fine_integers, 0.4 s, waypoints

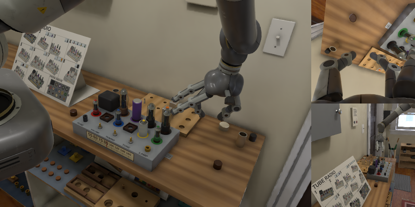R 665 -60 155, 8 17 -98, -72 69 6, 39, tips 0 -32 176, 30 125 157, 0 30 178, -30 124 157. Base. Camera 53 -463 610, 57 63 -52, 77 -63 7
66484,-5952,15524,-11632,27581,1895,3914,0,-3237,17559,3034,12458,15698,0,3007,17827,-3034,12421,15683,0,0,0

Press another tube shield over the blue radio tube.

78980,-12119,10232,-10104,28570,1425,4074,0,-3248,17556,3034,12407,15741,0,3078,17824,-3034,12371,15749,-1,-1,0
